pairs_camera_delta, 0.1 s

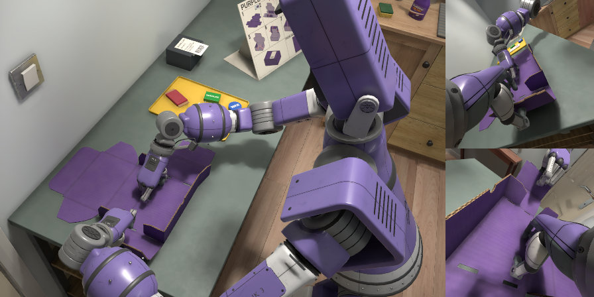R -202 133 1190, -8 65 76, -48 64 -60, 30, tips 16 16 107, 16 78 107, 7 44 74, -10 40 66. L -244 226 1000, -4 56 82, -28 79 -55, 28, tips 16 -17 107, 16 -76 107, 6 -43 75, -10 -40 67. Base. Camera 994, 8 -66 -75

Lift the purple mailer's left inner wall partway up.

R: position x=+3 y=+10 z=+13 rotation rx=+1.0 ry=+0.8 rz=-0.9 grip=+4 thumb thumb_x=+0 thumb_y=-1 thumb_z=+1 index index_x=-1 index_y=+8 index_z=+4 middle middle_x=+0 middle_y=+0 middle_z=-1 ring ring_x=+0 ring_y=+0 ring_z=+0 | L: position x=+14 y=-37 z=+6 rotation rx=-4.8 ry=-1.2 rz=+0.6 grip=+3 thumb thumb_x=-1 thumb_y=+3 thumb_z=+0 index index_x=-1 index_y=-2 index_z=+0 middle middle_x=-1 middle_y=+0 middle_z=+0 ring ring_x=+0 ring_y=+0 ring_z=+0 | base forward=+0 left=+0 turn_left=+0.0
